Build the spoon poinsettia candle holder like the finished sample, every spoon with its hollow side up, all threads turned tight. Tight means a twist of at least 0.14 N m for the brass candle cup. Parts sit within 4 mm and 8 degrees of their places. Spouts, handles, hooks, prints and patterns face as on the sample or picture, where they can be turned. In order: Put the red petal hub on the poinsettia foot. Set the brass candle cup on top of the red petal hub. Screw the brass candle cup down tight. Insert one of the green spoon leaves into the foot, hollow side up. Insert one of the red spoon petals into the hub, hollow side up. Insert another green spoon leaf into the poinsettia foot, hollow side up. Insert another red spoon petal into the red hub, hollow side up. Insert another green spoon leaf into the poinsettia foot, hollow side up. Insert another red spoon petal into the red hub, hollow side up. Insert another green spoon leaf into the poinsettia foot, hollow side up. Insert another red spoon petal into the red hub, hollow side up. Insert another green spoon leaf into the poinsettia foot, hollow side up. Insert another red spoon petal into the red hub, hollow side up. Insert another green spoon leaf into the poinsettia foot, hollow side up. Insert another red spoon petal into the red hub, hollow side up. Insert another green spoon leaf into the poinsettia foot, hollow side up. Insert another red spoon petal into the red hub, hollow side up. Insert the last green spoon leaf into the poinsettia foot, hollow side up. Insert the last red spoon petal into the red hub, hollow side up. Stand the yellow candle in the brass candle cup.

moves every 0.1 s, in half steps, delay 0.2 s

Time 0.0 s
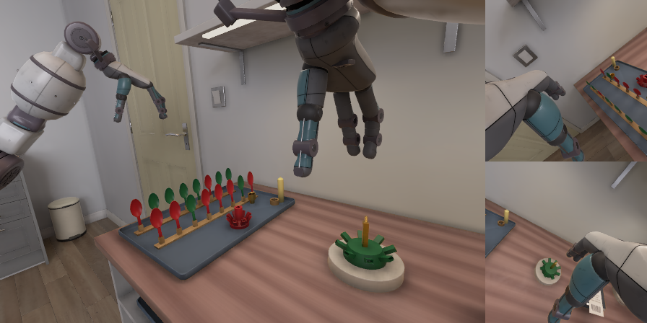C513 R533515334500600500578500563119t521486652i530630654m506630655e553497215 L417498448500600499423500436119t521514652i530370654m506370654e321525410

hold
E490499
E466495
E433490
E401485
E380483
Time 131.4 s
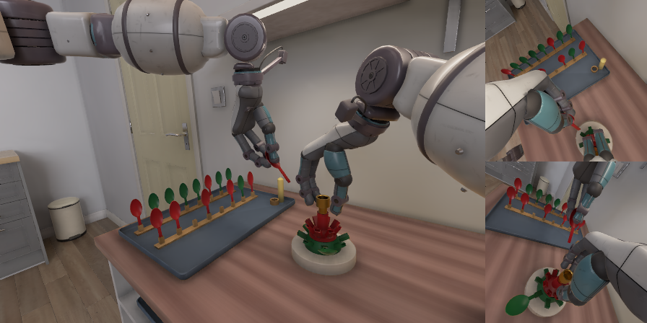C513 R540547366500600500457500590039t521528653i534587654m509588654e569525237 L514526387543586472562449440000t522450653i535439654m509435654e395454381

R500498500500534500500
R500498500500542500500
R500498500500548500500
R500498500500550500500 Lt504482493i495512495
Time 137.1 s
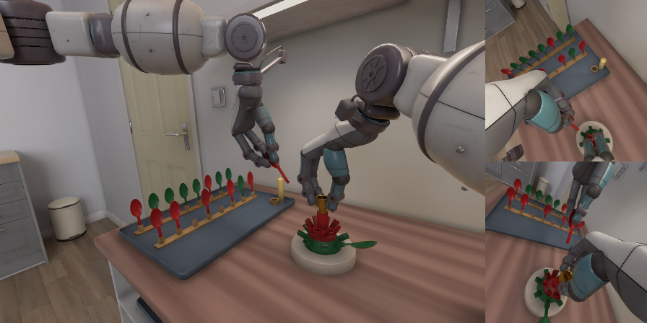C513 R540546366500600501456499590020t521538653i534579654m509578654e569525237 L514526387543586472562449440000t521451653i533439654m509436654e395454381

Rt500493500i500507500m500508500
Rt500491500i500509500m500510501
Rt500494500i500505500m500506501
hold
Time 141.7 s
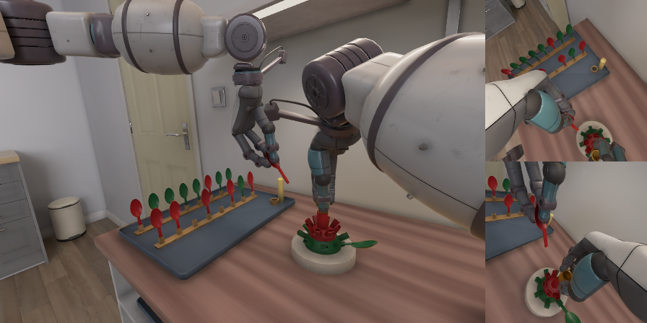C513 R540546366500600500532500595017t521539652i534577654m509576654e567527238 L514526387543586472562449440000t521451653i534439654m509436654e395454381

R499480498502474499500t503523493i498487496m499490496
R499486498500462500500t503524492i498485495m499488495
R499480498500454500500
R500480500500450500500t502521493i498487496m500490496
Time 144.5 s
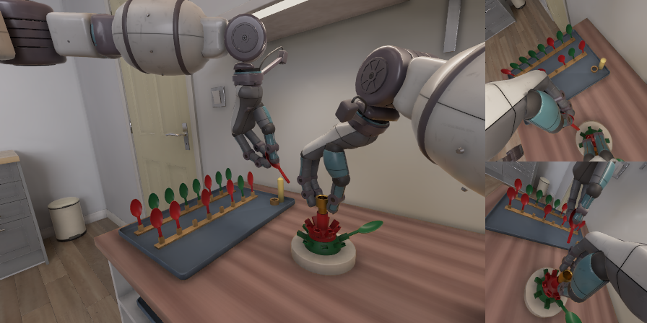C513 R540547366500600500456500590022t521535653i534579654m508577654e569524237 L514526387543586472562449440000t521450653i533438654m509436654e395454381

Ri500505500m500507501
Rt500498500
hold
hold
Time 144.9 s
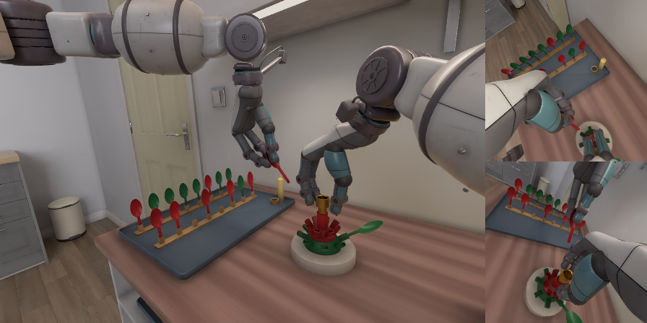C513 R540547366500600500456500590038t521529653i534588654m509587654e569525237 L514526387543586472562449440000t521450653i533438654m509436654e395454381

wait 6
R500500500500508500500
R500498500500516500500
R500498500500526500500
R500498500500534500500
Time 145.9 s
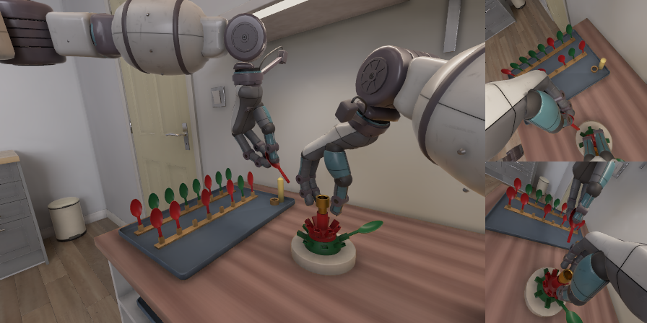C513 R540547366500600500458500591039t521528653i534588654m509587654e569525237 L514526387543586472562449440000t521450653i533438654m509436654e395454381

R500498500500542500500e505500488
R500498500500548500500
R500498500500552500500
R500500500499550498500
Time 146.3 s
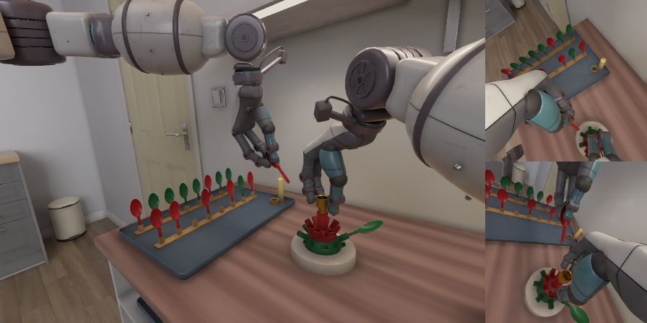C513 R540546366499600500486500599039t521528653i534588654m509587654e570525235 L514526387543586472562449440000t521450653i533438654m509436654e395454381

R500498500499544498500
R500498500500536500500
R498500501500526500500
R500500500499518498500
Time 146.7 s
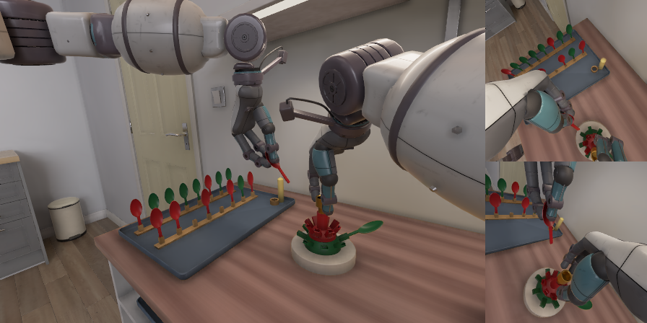C513 R540546366499600500521500598039t521528653i534588654m509587654e568527236 L514526387543586472562449440000t521450653i533438654m509436654e395454381

hold
hold
R500500500500500500500
hold
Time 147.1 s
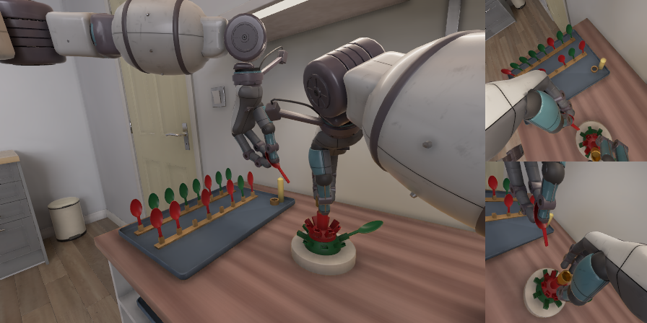C513 R540546366500600500531500595039t521528653i534588654m509587654e568527237 L514526387543586472562449440000t521450653i533438654m509436654e395454381

Rt500503500i500499500m501498500
R498500501t500506500i500495500m501495500
R496500499t500509500i500492500m500492500
R496500499t500505500i500490500m500495500
Rt500504500i500495500m500495500
Rt500499500i499496500m500495500
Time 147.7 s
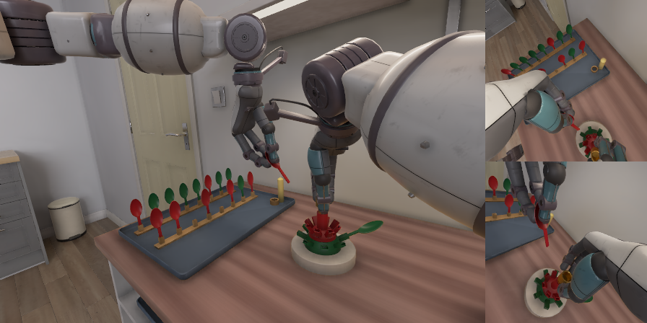C513 R539546366500600500532500595025t521535653i534581654m509581655e568527238 L514526387543586472562449440000t521450653i533438654m509436654e395454381

Rt501509498i499497499m500496499
Rt502521493i498492497m499492496
Rt503529489i498488495m499489494
Ri498488496
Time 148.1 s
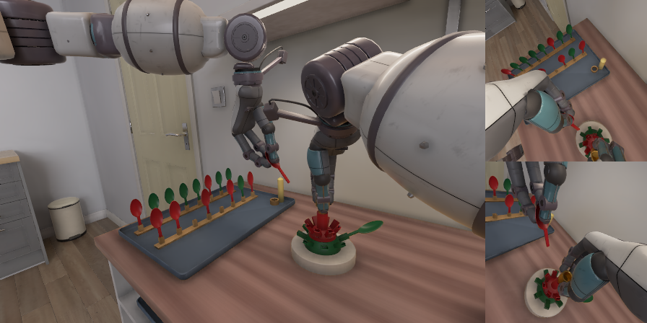C513 R539546366500600500531500595019t521537653i534577654m509577654e568527238 L514526387543586472562449440000t521450653i533438654m509436654e395454381

Rt504528490i498487496m499489495
Rt504529489i498485495m499487494
hold
Rt504528490i498486495m500488495
Rt503526490m500489495
hold
Rt503524492i498488496m500490496
hold
R500496500t503523492
Rt502522492m499490496
Ri498489497m499491496
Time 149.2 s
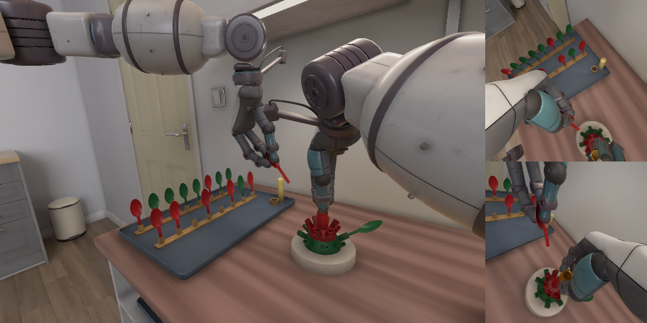C513 R539546366500600500532500595017t521539652i534577654m509577654e568527238 L514526387543586472562449440000t521450653i533438654m509436654e395454381

Rt502522493
Ri498489496
R500490500
R500478500
R500474500500494500500
R498476501502480499500t502521493e511480494
R499484498502468499500
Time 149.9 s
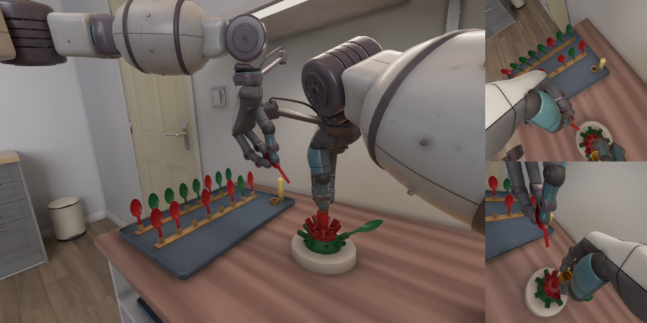C513 R540545366500600500531501595017t521540653i534577654m509577654e568527238 L514527387543586472562449440000t521450653i533438654m509436654e395454381

R501480497500458500500
R499480498500452500500
R500484500503448501500
R500490500501450502500t502520493m500492496
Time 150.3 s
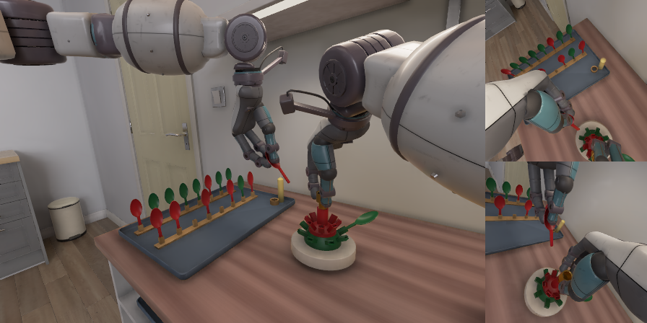C513 R540543366500600499506501600017t521540653i534577654m509577654e570524236 L514526387543586472562449440000t521450653i533438654m509436654e395454381

R500490500501450502500
R499488498500456500500
R499490498500466500500
R499488498501478502500t503523493i498487496m499488496
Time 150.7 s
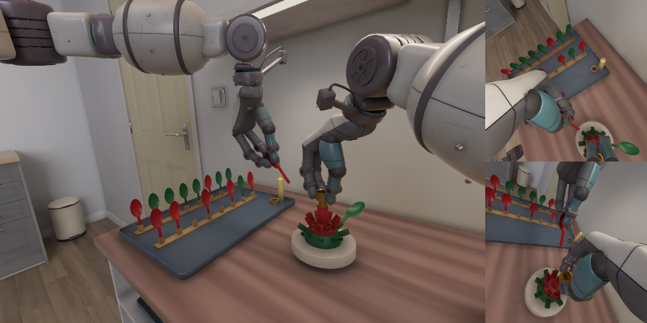C513 R540542366500600500469500595017t520540652i534577654m509577654e570523236 L514526387543586472562449440000t521450653i533438654m509436654e395454381

hold
R499496498500498500500
R497506499t503522493m500490495
R497512499t502519494i498489497m500491496
